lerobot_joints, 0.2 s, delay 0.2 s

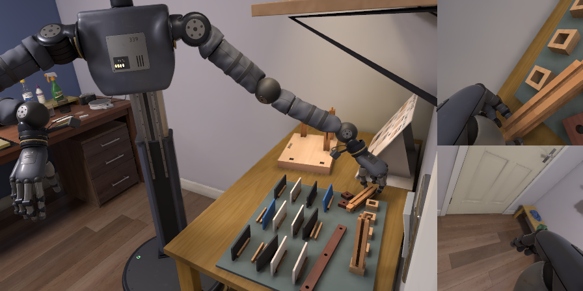R joints 55 58 -79 123 30 -71 73, 484 -208 253, 0 0 -100, 100 0 0, 96, tips 15 -12 123, 21 106 124, 4 106 125, -13 107 122, -28 104 102. L joints 7 44 29 28 54 -29 -42, 328 775 27, -9 15 -98, -85 -53 0, 14, tips 15 -26 124, 15 -67 125, 6 -43 74, -10 -40 66, -21 -39 60. Torso joints 852. Base. Camera 1176 178 664, -90 7 -42, 12 99 -9
{"right_j1.pos": 55.4, "right_j2.pos": 57.7, "right_j3.pos": -78.8, "right_j4.pos": 122.9, "right_j5.pos": 29.6, "right_j6.pos": -70.6, "right_j7.pos": 72.6, "right_grip.pos": 100, "right_thumb_x.pos": 14.9, "right_thumb_y.pos": -12.0, "right_thumb_z.pos": 123.1, "right_index_x.pos": 21.1, "right_index_y.pos": 105.6, "right_index_z.pos": 124.2, "right_middle_x.pos": 3.9, "right_middle_y.pos": 106.3, "right_middle_z.pos": 125.3, "right_ring_x.pos": -12.6, "right_ring_y.pos": 106.7, "right_ring_z.pos": 121.6, "right_little_x.pos": -28.1, "right_little_y.pos": 104.4, "right_little_z.pos": 102.2, "left_j1.pos": 7.3, "left_j2.pos": 43.9, "left_j3.pos": 29.0, "left_j4.pos": 28.4, "left_j5.pos": 53.7, "left_j6.pos": -28.8, "left_j7.pos": -42.2, "left_grip.pos": 15, "left_thumb_x.pos": 15.0, "left_thumb_y.pos": -26.0, "left_thumb_z.pos": 124.2, "left_index_x.pos": 15.1, "left_index_y.pos": -66.9, "left_index_z.pos": 125.4, "left_middle_x.pos": 6.0, "left_middle_y.pos": -43.4, "left_middle_z.pos": 74.2, "left_ring_x.pos": -9.6, "left_ring_y.pos": -40.1, "left_ring_z.pos": 65.8, "left_little_x.pos": -21.3, "left_little_y.pos": -39.0, "left_little_z.pos": 59.8, "t1.pos": 851.9, "forward.pos": 0.0, "left.pos": 0.0, "turn_left.pos": 0.0}

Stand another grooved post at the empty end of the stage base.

{"right_j1.pos": 55.4, "right_j2.pos": 57.6, "right_j3.pos": -78.8, "right_j4.pos": 122.9, "right_j5.pos": 29.6, "right_j6.pos": -70.6, "right_j7.pos": 72.6, "right_grip.pos": 100, "right_thumb_x.pos": 14.9, "right_thumb_y.pos": -12.0, "right_thumb_z.pos": 123.1, "right_index_x.pos": 21.1, "right_index_y.pos": 105.6, "right_index_z.pos": 124.2, "right_middle_x.pos": 3.9, "right_middle_y.pos": 106.3, "right_middle_z.pos": 125.3, "right_ring_x.pos": -12.6, "right_ring_y.pos": 106.7, "right_ring_z.pos": 121.6, "right_little_x.pos": -28.1, "right_little_y.pos": 104.3, "right_little_z.pos": 102.2, "left_j1.pos": 7.4, "left_j2.pos": 44.0, "left_j3.pos": 29.0, "left_j4.pos": 28.3, "left_j5.pos": 53.8, "left_j6.pos": -28.8, "left_j7.pos": -42.3, "left_grip.pos": 9, "left_thumb_x.pos": 15.0, "left_thumb_y.pos": -28.8, "left_thumb_z.pos": 123.4, "left_index_x.pos": 15.1, "left_index_y.pos": -62.8, "left_index_z.pos": 124.6, "left_middle_x.pos": 5.7, "left_middle_y.pos": -43.5, "left_middle_z.pos": 73.9, "left_ring_x.pos": -9.6, "left_ring_y.pos": -40.0, "left_ring_z.pos": 65.7, "left_little_x.pos": -21.0, "left_little_y.pos": -39.3, "left_little_z.pos": 59.1, "t1.pos": 851.9, "forward.pos": 0.0, "left.pos": 0.0, "turn_left.pos": 0.0}
